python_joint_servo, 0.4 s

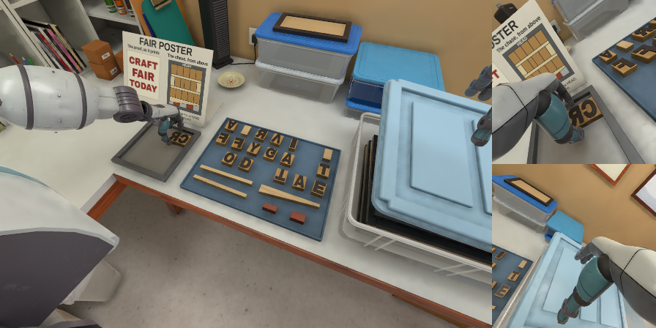R joints 92 49 -54 124 58 -99 60, 652 -168 1198, 0 0 -100, 100 0 0, 119, tips 21 -14 152, 30 130 154, 6 130 155. L joints 72 89 -86 104 45 -27 53, 571 597 823, 1 -1 -100, -99 -13 -1, 37, tips 21 -18 153, 22 -97 155, 9 -54 90. Torso joints 504. Camera 165 37 1464, 52 30 -80, 50 -87 0
right.servo_j([1.605, 0.862, -0.934, 2.159, 1.008, -1.736, 1.054])
right.gripper.move(0.119)
right.move_thumb(0.021, -0.014, 0.152)
right.move_index(0.030, 0.130, 0.154)
right.move_middle(0.006, 0.130, 0.155)
left.servo_j([1.253, 1.547, -1.497, 1.819, 0.790, -0.475, 0.923])
left.gripper.move(0.037)
left.move_thumb(0.021, -0.018, 0.153)
left.move_index(0.022, -0.097, 0.155)
left.move_middle(0.009, -0.054, 0.090)
torso.move(0.504)

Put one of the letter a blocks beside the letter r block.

right.servo_j([1.605, 0.861, -0.935, 2.156, 1.007, -1.735, 1.053])
left.servo_j([1.275, 1.555, -1.438, 1.946, 0.770, -0.614, 0.978])
left.gripper.move(0.036)
left.move_index(0.021, -0.097, 0.155)
left.move_middle(0.009, -0.054, 0.093)
